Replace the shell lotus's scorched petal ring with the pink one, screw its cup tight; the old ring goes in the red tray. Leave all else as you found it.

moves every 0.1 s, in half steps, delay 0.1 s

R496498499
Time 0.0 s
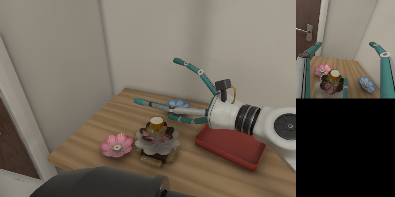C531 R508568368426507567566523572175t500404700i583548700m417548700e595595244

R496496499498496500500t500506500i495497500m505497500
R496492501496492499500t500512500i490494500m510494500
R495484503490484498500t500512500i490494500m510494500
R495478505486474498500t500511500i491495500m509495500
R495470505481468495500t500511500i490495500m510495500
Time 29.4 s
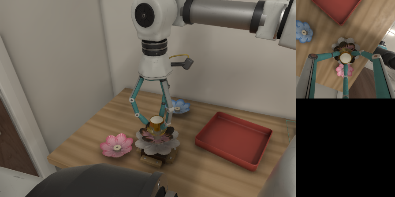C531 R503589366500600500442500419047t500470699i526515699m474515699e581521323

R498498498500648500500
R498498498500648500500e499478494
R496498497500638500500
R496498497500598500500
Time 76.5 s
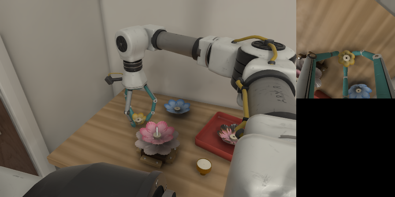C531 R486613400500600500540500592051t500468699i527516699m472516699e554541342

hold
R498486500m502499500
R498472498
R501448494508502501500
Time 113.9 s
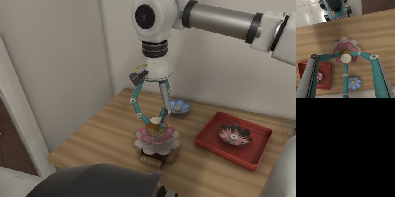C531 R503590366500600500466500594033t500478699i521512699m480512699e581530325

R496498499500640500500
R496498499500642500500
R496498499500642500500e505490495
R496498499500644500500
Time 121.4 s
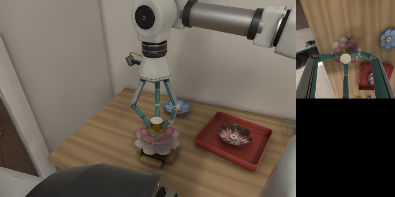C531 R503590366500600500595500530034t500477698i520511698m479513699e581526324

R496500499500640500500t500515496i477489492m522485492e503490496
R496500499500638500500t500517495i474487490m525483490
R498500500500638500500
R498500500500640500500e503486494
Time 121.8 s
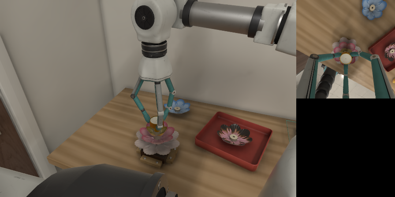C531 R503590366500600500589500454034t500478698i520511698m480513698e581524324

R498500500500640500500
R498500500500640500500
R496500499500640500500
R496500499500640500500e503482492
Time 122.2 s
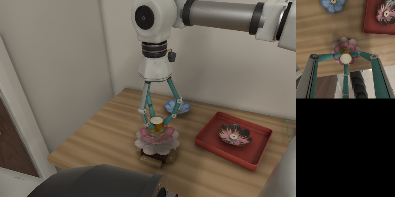C531 R503590366500600500532500405034t500478698i520511698m480513698e580522324

R496500499500640500500i474488491m524482490
R498500498500640500500
R498500498500632500500
R498500500500596500500
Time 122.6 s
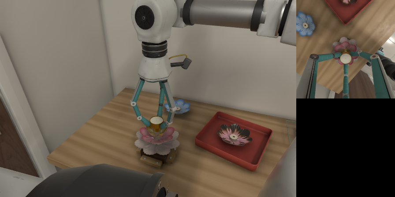C531 R503590366500600500456500410034t500477698i520511698m480512698e580518323

R496500499500554500500
hold
Ri473490490
hold
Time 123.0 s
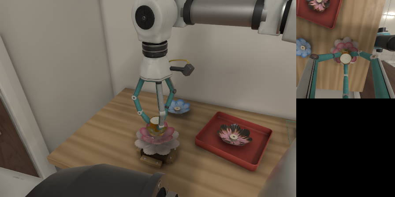C531 R503590366500600500424500435034t500477698i520511698m480513698e580517323

hold
R496500499500514500500
R496500499500528500500
R498500500500540500500
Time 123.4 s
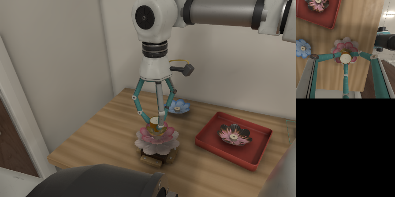C531 R503590366500600500422500437034t500477698i520511698m480512698e580517323

R498500500500544500500
R498500500502544500500
R496500499502544500500
R496500499500546500500e503490494
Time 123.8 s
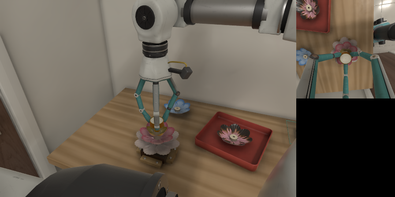C531 R503590366500600500410500456034t500477698i520511698m480513698e580517322

R496500499500546500500
R498500500500546500500
R498500500500546500500
R498500500500546500500
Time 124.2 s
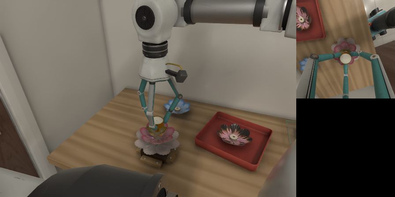C531 R503590366500600500402500480033t500477698i520511698m480513698e580515322

R496500499500546500500i473491491m523481490
R496500499500546500500
R496500499500544500500
R498500500500536500500
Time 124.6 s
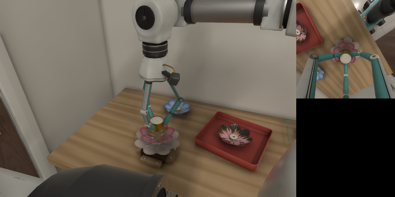C531 R503590366500600500400500505033t500477698i520511698m480513698e580514322

R498500500500526500500
R498500500500520500500i472493491m522480490
R498498500500498500500
hold
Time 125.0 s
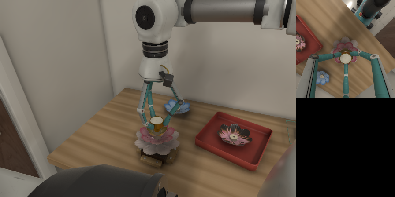C531 R503590366500600500402500522033t500477698i521510698m480513698e580513321

hold
hold
hold
Rt500514496i478493493m519484492
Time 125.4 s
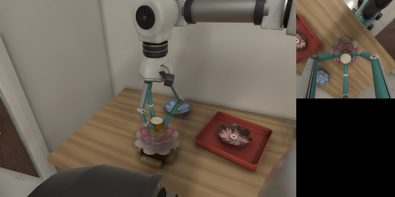C531 R503590366500600500402500519034t500477698i520511698m480512698e580513321

Rt500505499i491498498m507494498
Rt500499500i500501500m499500500
Rt500499500i501501500m499500500
Rt500499500i501501500m498500500
Rt500498500i501501500m498501500
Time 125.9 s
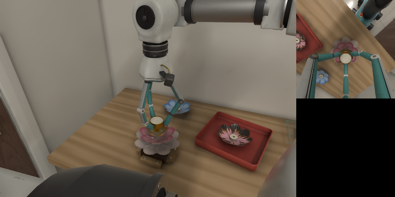C531 R503590366500600500402500519038t500475698i522512699m478514699e580513321

Rt500495500i504502500m496502500
R496498497t500494500i505503500m496502500
Rt500496501i504503501m496502501
hold
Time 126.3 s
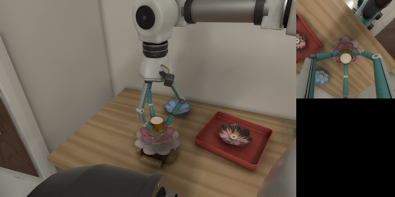C531 R503590366500600500402500519048t500469698i527515699m474515699e580513321

R498496498t500496501i503502500m496502500
R498478498t500491501i507504500m492504500
R498456498t500486500i512507500m488506500
R496440497509492497500m491505500
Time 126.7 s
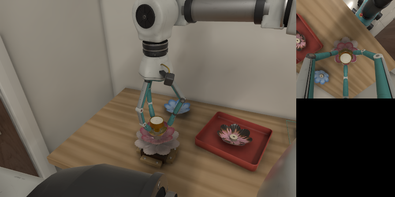C531 R503589366500600500402500519063t500462700i532519699m467519699e580513321

R495438493517482497500m495503500
R495442491525472494500
R498448489529468495500
R498452489532466493500
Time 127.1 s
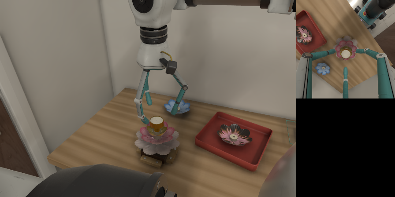C531 R503579366501600509400500509079t500454699i540523699m460523699e581508319

R498454488533466495500
R498456488534466494500
R498456488532466493500
R498456488532466493500
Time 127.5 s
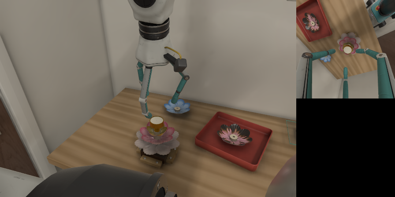C531 R503572365501596527401504491079t500454699i540523699m460523699e584504313

R498456486531466495500
R500456486529468495500e535494451
R500458486527472494500e532494453
R500464488523478496500e527496458
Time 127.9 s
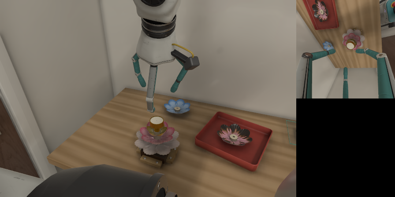C531 R503565364497590543404510473079t500454699i540523699m460523699e589502306

R497470491517482497500e524498466
R497480493e516502478
R499490496504494499500
hold
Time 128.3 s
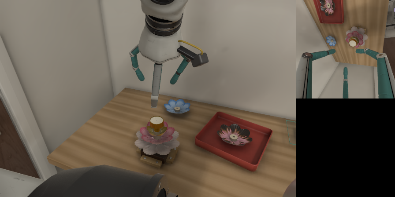C531 R503560363494586551407514465079t500454699i540523699m460523699e591501301

hold
R496496499
hold
R496498499
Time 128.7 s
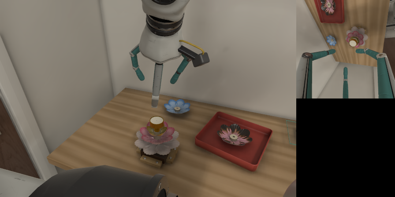C531 R503560364494586551407515465079t500454699i540523699m460523699e592501300

hold
hold
hold
hold
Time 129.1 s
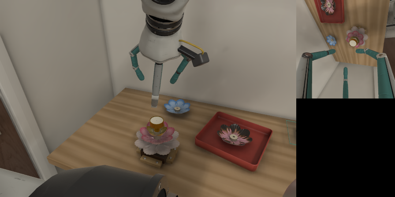C531 R503560364494586551407515465079t500454699i540523699m460523699e592501300

done
